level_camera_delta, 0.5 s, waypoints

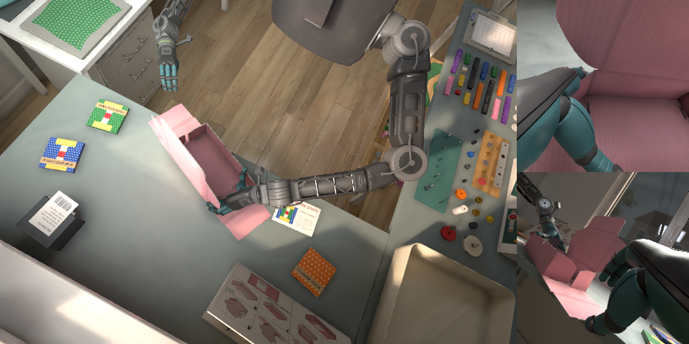R -180 973 675, 11 67 -74, 7 -74 -66, 55, tips 15 12 124, 21 82 125, 4 82 125, -12 83 122. L 18 988 311, -38 67 64, 69 -25 68, 96, tips 19 37 105, 21 -130 107, 4 -130 108, -13 -131 104. Base. Camera 1814, 12 93 34, 99 -13 0

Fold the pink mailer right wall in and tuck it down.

R502585528484468500500t500500500i500500500m499500499r500500500 L505516507498501501500t483491505i497510505m499501501r500500500 B500500500
